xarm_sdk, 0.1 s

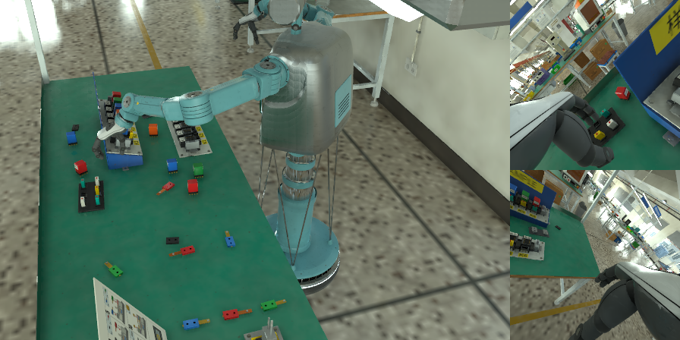R 441 -320 1076, 0 0 -100, 100 0 0, 96, tips 15 -11 123, 21 104 124, 4 105 125. L 518 557 933, -1 0 -100, -74 -67 1, 54, tips 15 -12 124, 21 -81 125, 4 -82 125. Base. Camera -619 1693 1993, 36 -72 -59, -89 -46 3
right.set_servo_cartesian([441.3, -320.4, 1075.7, -180.0, 0.0, 89.9])
right.set_gripper_position(850)
right.move_thumb(15.3, -10.9, 123.4)
right.move_index(21.3, 104.2, 124.3)
right.move_middle(4.0, 105.2, 125.2)
left.set_servo_cartesian([517.5, 557.4, 932.5, 179.5, 0.2, -47.8])
left.set_gripper_position(481)
left.move_thumb(15.4, -12.1, 123.9)
left.move_index(21.3, -81.2, 125.2)
left.move_middle(3.6, -81.7, 125.2)
base.move(0.0, 0.0, 0.0)

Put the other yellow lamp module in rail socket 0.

right.set_servo_cartesian([441.5, -320.2, 1076.0, -180.0, 0.1, 90.0])
right.move_thumb(14.7, -11.6, 123.2)
right.move_middle(4.1, 105.8, 125.1)
left.set_servo_cartesian([528.7, 607.1, 905.4, 179.9, 0.1, -47.7])
left.set_gripper_position(479)
left.move_thumb(15.4, -12.2, 123.9)
left.move_index(21.3, -81.3, 125.2)
base.move(0.2, 0.2, 0.0)
